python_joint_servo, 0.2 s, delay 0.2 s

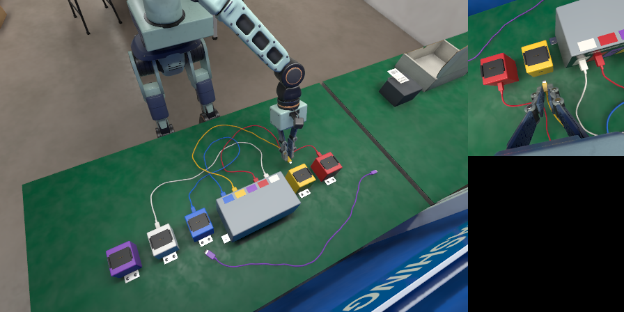R joints 8 62 42 90 98 -40 77, 654 190 64, 39 -1 -92, -1 -100 0, 11. Torso joints 411. Base. Camera 941 -195 764, -44 26 -86, 44 90 5
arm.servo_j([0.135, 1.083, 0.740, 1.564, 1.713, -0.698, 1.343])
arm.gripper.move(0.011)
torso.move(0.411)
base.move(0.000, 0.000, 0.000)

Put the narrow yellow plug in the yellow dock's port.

arm.servo_j([0.132, 1.121, 0.751, 1.484, 1.744, -0.712, 1.257])
arm.gripper.move(0.000)
